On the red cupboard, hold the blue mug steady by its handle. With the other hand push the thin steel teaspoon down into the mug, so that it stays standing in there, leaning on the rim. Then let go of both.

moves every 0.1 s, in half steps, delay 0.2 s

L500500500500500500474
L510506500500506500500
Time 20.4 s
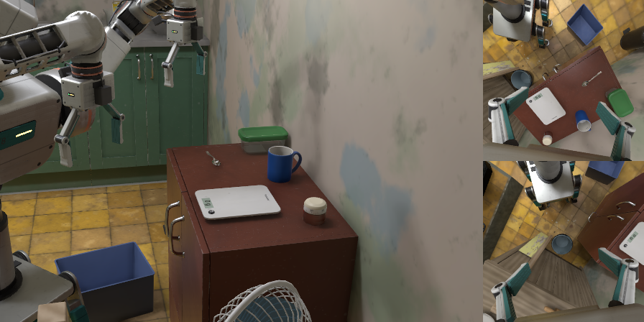C524 R425623546500600500551500586144e363573490 L465613659500600500550500586144e417581720

L528516500502518501500
L554532500502534504500
L580548501505548507500
L597558502505558507500
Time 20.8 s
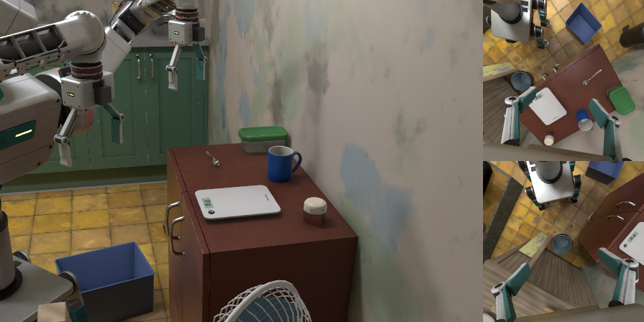C524 R425623546500600500551500586144e363573490 L468615659500600500555500583118e418581720

L605562501506564505500
L610564502507568504500
L610564502509570502500
L611566503509570502500
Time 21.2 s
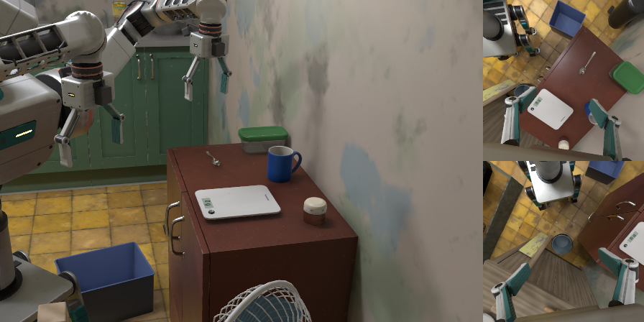C524 R425623546500600500551500586144e363573490 L483624660496600504579501561118e425580714

L611566503507568501500e561510444
L613568504508568499500e563518445
L614570503508568499500
L616570504510570498500
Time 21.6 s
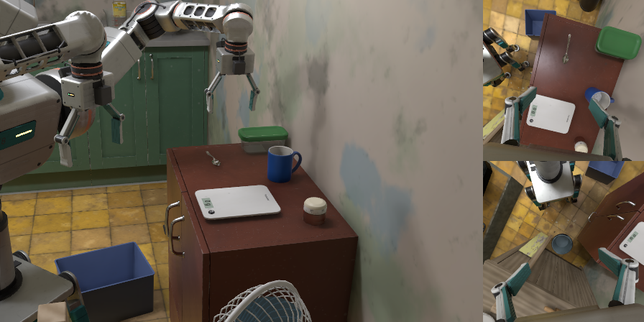C524 R425623546500600500551500586144e363573490 L501635660496599510597501526118e435579704

L616570504508570496500
L614570506509568495500
L611568506508566494500
L598560503507558495500
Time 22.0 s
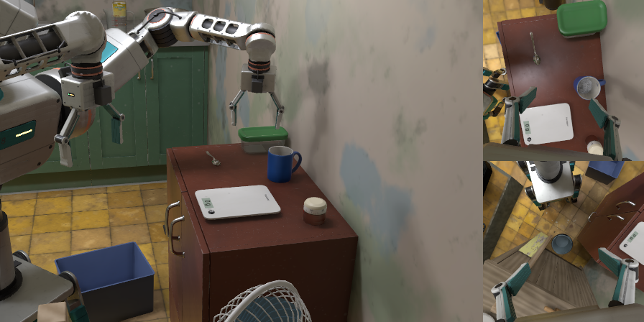C524 R425623546500600500551500586144e363573490 L520647661501599516599502486118e445583693

L581548502505548494500
L554532500504532495500
L528514500501518496500
L511504499
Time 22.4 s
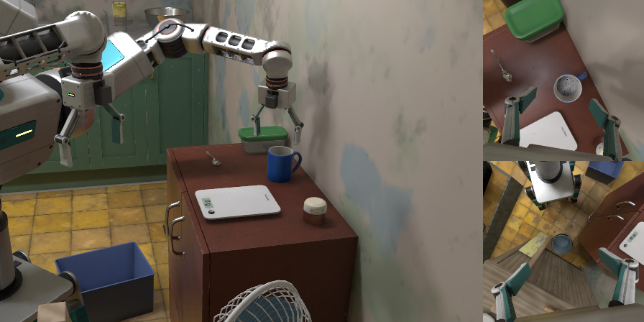C524 R425623546500600500551500586144e363573490 L536657662508598519590501456118e453589685

hold
hold
hold
L500516503
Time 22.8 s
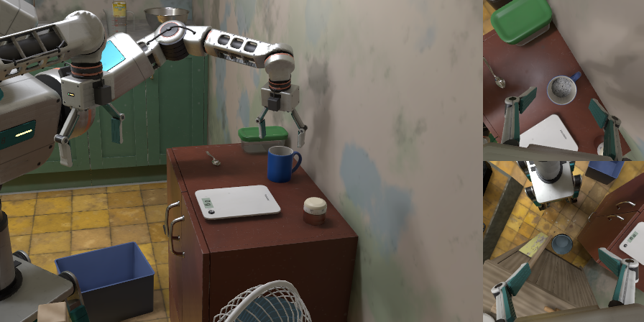C524 R425623546500600500551500586144e363573490 L538658662510598518587500451118e455590684

L501532506
L501558511500502500500e508528519
L501574514e508536525
L503580515500504500500e510542526
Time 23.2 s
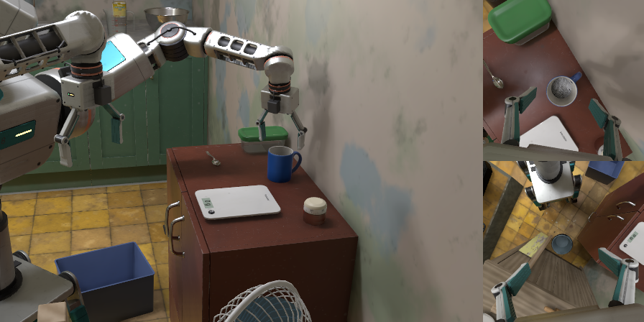C524 R425623546500600500551500586144e363573490 L538661663510598518587500451118e455591685

L503574513e508534519
L501558511e505524512
L502540507e505520509
L499524504e502512507
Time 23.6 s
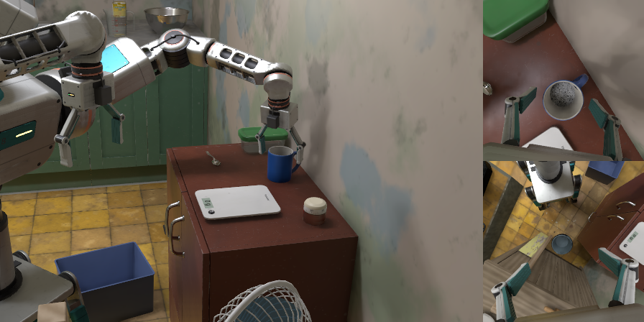C524 R425623546500600500551500586144e363573490 L539673665510598518586500450118e456597688

hold
L500504500
L500498500500500500460
L500498500500500500460
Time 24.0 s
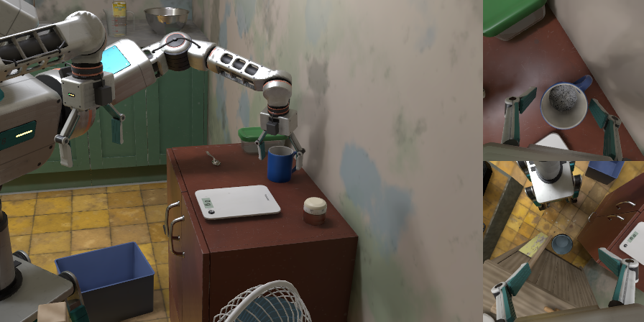C524 R425624546500600500551500586144e363573490 L539678666510598518586500449118e457600689

L500500500500500500460
L500502500500500500460
L500500500500500500460
L500500500500500500460
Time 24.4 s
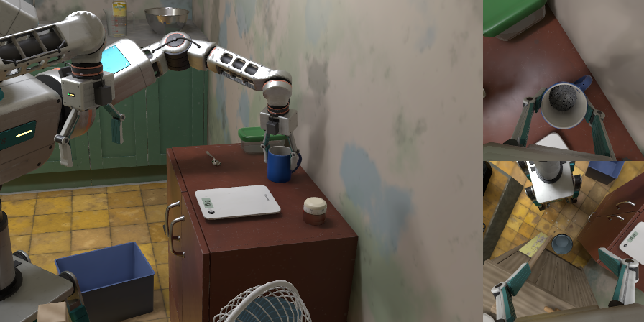C524 R425623546500600500551500586144e363573490 L539677666511598518586500449078e457599689

L500500500500500500490
L500500500500500500490
L500500500500500500490
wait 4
L500490500
L500480500500502500500
L494466498500506500500
L487458494500516500500
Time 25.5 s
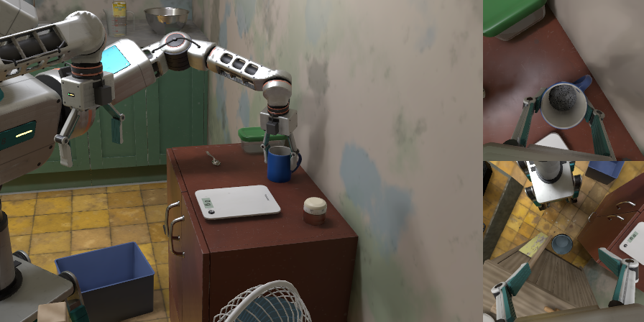C524 R425623546500600500551500586144e363573490 L539677666511598518586500449077e457599689

L472462490500530500500
L460476488500544500500
L449488487500556500500
L441494483500564500500
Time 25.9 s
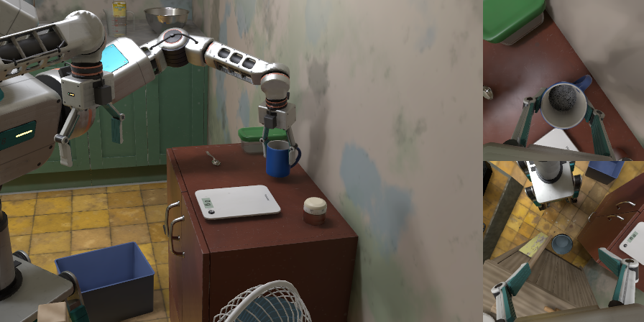C524 R425623546500600500551500586144e363573490 L537672665512598517582500443077e454596691

L438496481500568500500
L437498479500570500500e461514566
L437498479500570500500e464522563
L436498481500570503500e465530562
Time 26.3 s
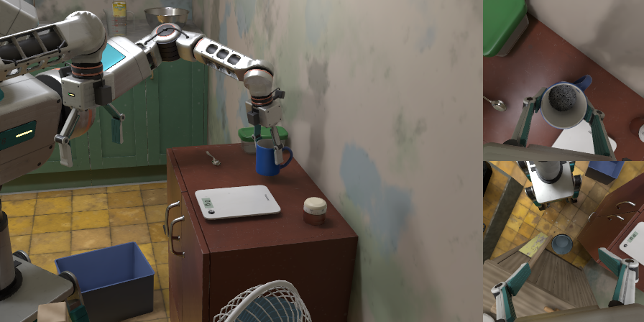C524 R425623546500600500551500586144e363573490 L528671662518598512558500418077e448595702

L436498481500570503500e466526555
L436498481500570503500
L436498481500570500500
L436498481500570500500
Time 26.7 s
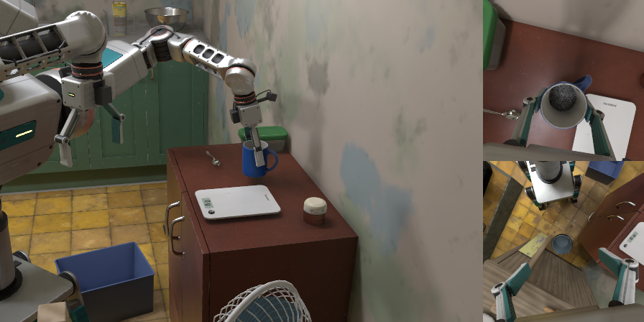C524 R425623546500600500551500586144e363573490 L518671659521598505521500402077e441600713

L436498481500570500500
L437498479499570502500
L434498480499570502500
L434498480502570501500e482552532
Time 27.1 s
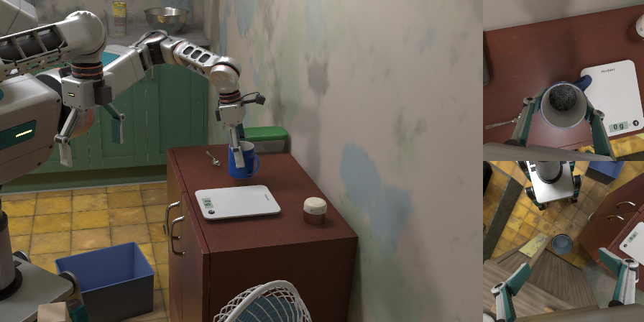C524 R425623546500600500551500586144e363573490 L507671656521598496480500402077e436605721

L434498480502570501500e486554527
L436498481502570501500e488550521
L437498482499568502500e488548518
L437498482500568500500e489548517
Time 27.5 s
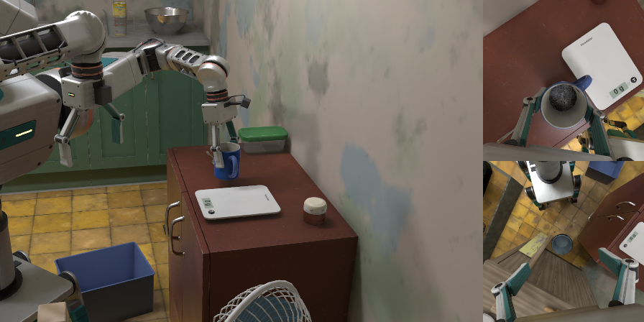C524 R425623546500600500551500586144e363573490 L495671652517598487439501421077e432616727

L440496482500564500500e495550512
L443498484500562500500e502554504
L452504486502552501500e504562501
L462514490500542503500e505566497
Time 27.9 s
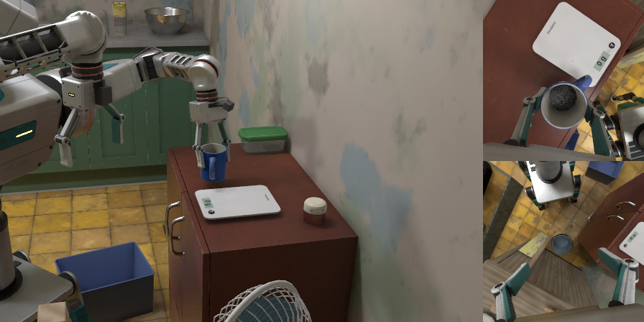C524 R425623546500600500551500586144e363573490 L486671649512598482416501446077e431622729

L474524494500526503500e507566498
L485530496499516502500e504560495
L492530501500506500500
L497524500
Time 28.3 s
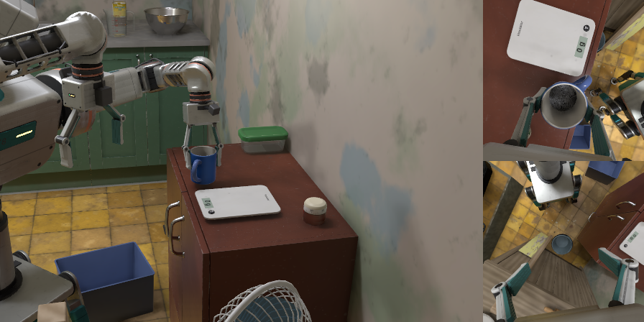C524 R425624545500600500551500586144e363574490 L479673647506598480405500470077e432633729

L500514500
hold
hold
hold
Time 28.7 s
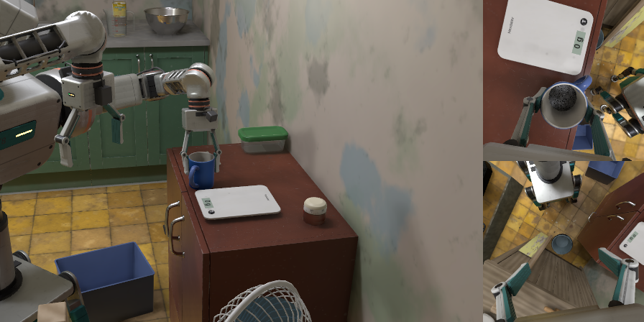C524 R425624546500600500551500586144e363573490 L478677647506598480404500472077e432639728

hold
L500502500500500500526
hold
hold
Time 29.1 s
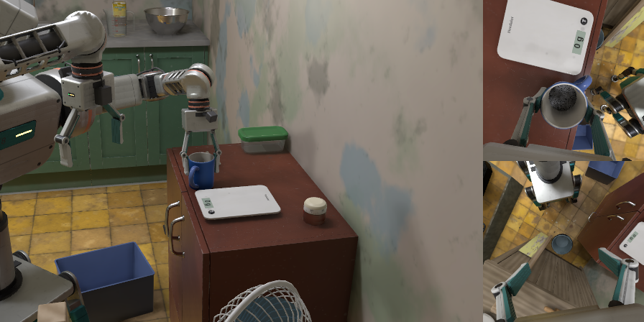C524 R425623546500600500551500586144e363573490 L478677647506598480404500472077e432640728

L500500500
R500500500500500500460 L500496500
R500500500500500500460 L497482503
R500500500500500500460 L498462509
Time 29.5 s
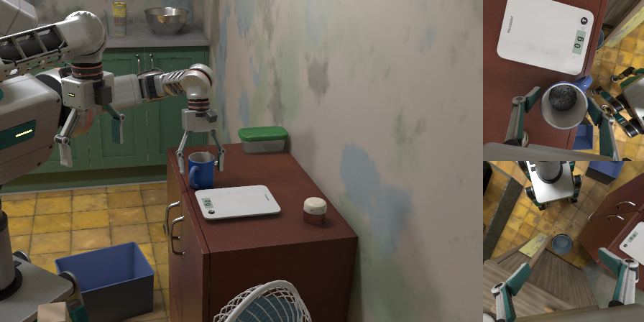C524 R425624546500600500551500586144e363573490 L478678647506598480404500472104e432640728

R500500500500500500460 L496432515
R502502504502502501460 L495410522
R509512518505510507460 L495412532502500501500
R516524534510520513462 L497430544504500501500
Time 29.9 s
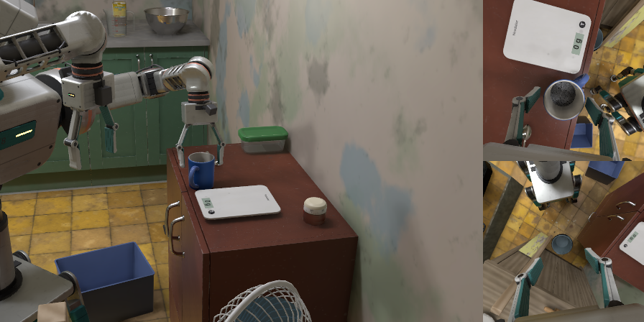C524 R425624546500600500551500586093e363573490 L478671649506598480404500472104e432637729

R530542555517534524500 L500464557506500502500
R540554574524544530500 L501490565506498502460
R546560586530552533500 L500510570507498504460
R546562592534554531500 L500518572510498503460
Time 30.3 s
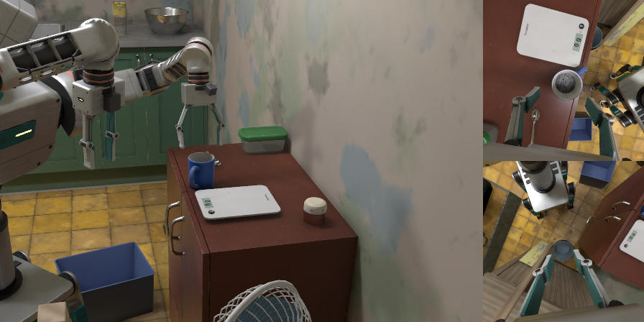C524 R428628552492599507561500579046e368576493 L477660656506598481404500472104e431634729

R546564592537554528500 L500518575510498503460
R549564592539554524500 L500518575510498503465e469512519
R551564593541556523500 L503518575510498503500e463504524
R553564593543556520500 L503520575510498503500e464496522
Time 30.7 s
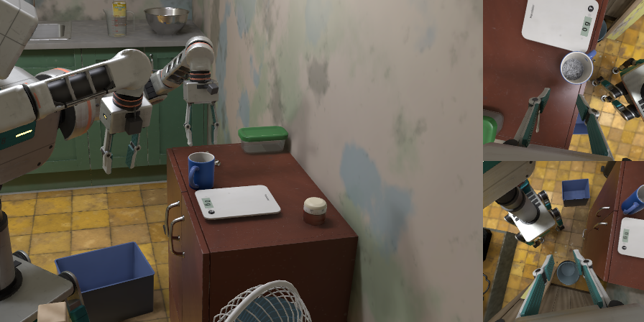C524 R435638567479593530582500557046e381590498 L477662668504599485404500471056e429643730

R553562593544556515500 L506516575512498502500e464496522
R553564593546556510500 L506516575512498502500e469492519
R557564591549556506500 L510516573512498502500e469490519
R560564591549558504500 L510516573510498503500e475486515
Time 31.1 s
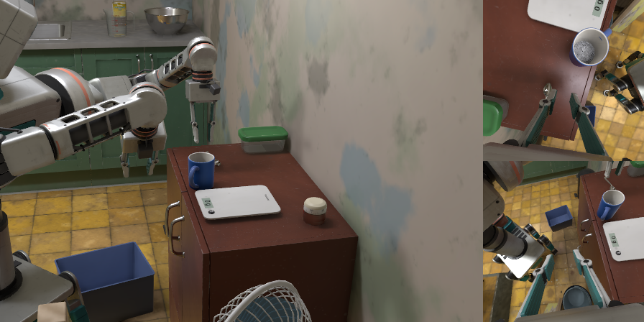C524 R444649582483581556596501529046e388609497 L478665680503599490405500470032e423644733

R560560591550558499500 L510514573510498503500e475484515
R559560592549556496500 L510514573510498503500e475484515
R560560588548556492500 L511516571510498503500e475484515
R558558584546554488500 L510514570510500503500e479486514
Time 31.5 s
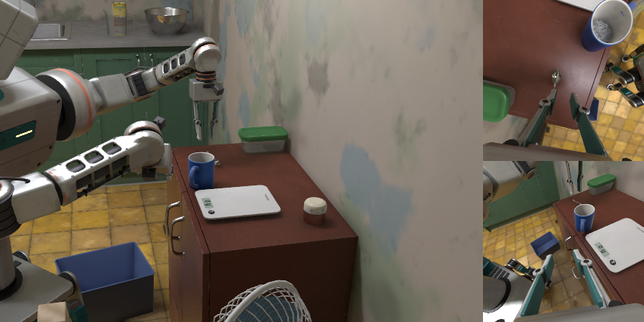C524 R453660598502562578600500497046e389631493 L479667692501600495405500469032e418643736

R548546571539546488500 L506512559509500502500e483488512
R535536555530536488500e488564508 L504508545e485488509
R520520532520522491500e491548508 L504506527
Re495528503
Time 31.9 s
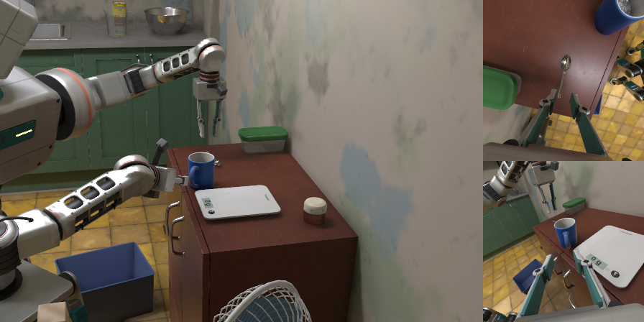C524 R463670611528542586595501469046e387651493 L481669703500600500405500469032e414640738

R502502504
hold
hold
R507504514 L501506498500498500491
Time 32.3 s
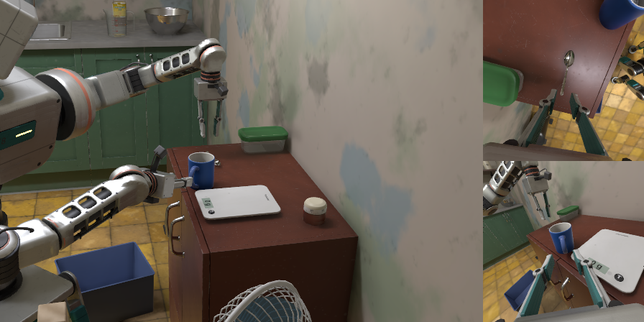C524 R464671614536535587593500462046e386657494 L481670706500600501405500469032e412640739

R513510529 L500516497500496500500
R522518549500498500500 L500532497500494500500e490508502
R527522561 L500548497498494499500e485510506
R531522564500496500500 L500558497e481510508
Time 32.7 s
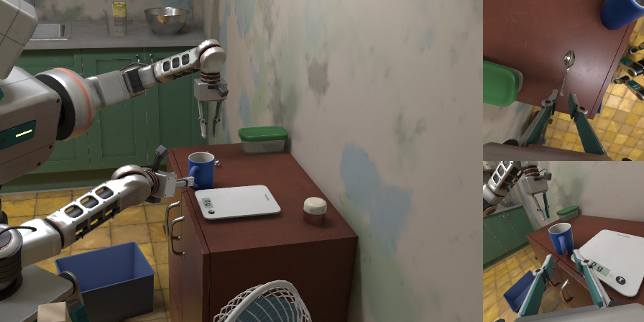C524 R466672617535535587593500462046e386658496 L481671705500600501405500468023e412640739

R529520560 L501564498
R522516549 L500554500
R515510533 L500542500
R509506518 L500524500
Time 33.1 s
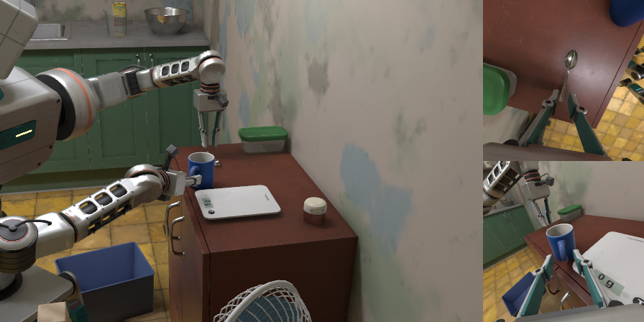C524 R470676627533535588593500464046e390660507 L481681705500600501406500465023e410642740

hold
hold
hold
hold
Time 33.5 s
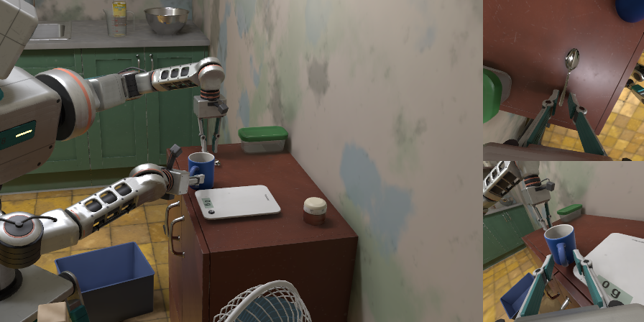C524 R472677630534535587593500464046e391660513 L481685705500600500406500465023e408644740

L500502500
L500506500
L500512500
L500514500
L500516500
L500514500
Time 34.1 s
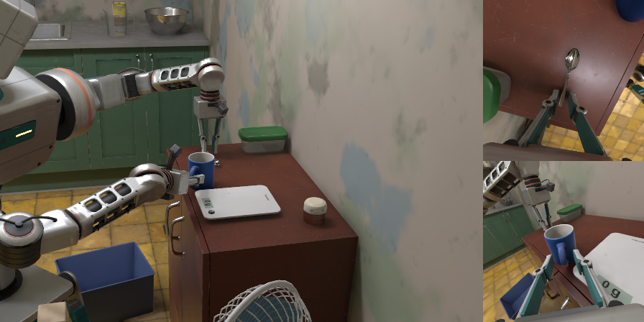C524 R472677630534535587593500464046e391660513 L481686705500600500406500465023e408644740

L500514500
L500514500
L500500500
hold
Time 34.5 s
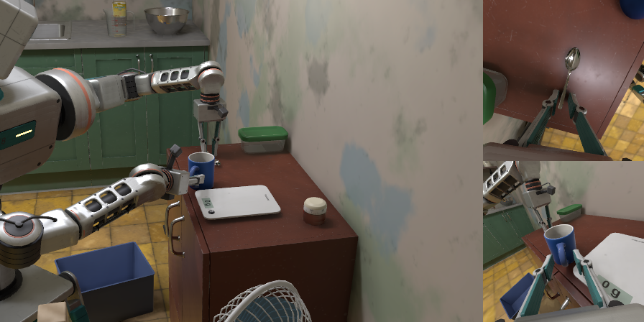C524 R472677630534535587593500464046e391660513 L481688705500600500406500465023e407645740

hold
hold
hold
hold
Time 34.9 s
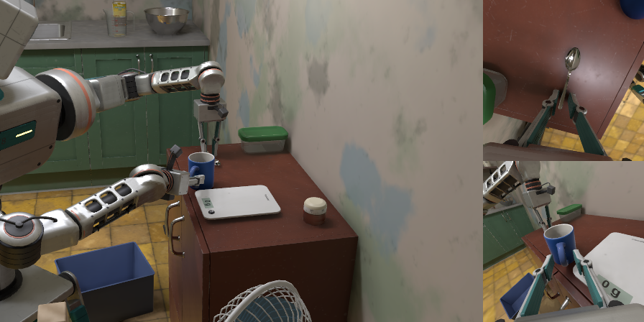C524 R472677630534535587593500464046e391660513 L481688705500600500406500466023e408645740

R500500500500500500460 L500502500
R500500500500500500460 L500504500500498500477
R500500500500500500460
L502506501
R500500500500500500469
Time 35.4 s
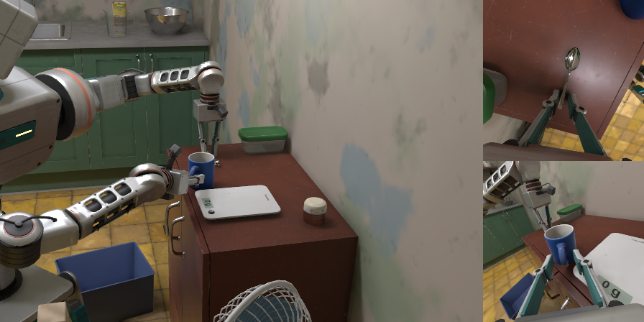C524 R472677630534535587593500464041e391660513 L481688705500600500406500465014e407645740

hold
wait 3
L500490500
L501474498
L502446494
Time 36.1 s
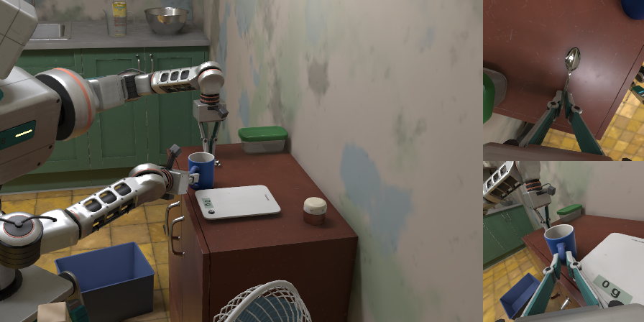C524 R472677630534535587593500464013e391660512 L481688705500600500406500465008e408645740

L506426487502496501500
L511420465507486504500
L519426438514472509500
L527438411520460511500
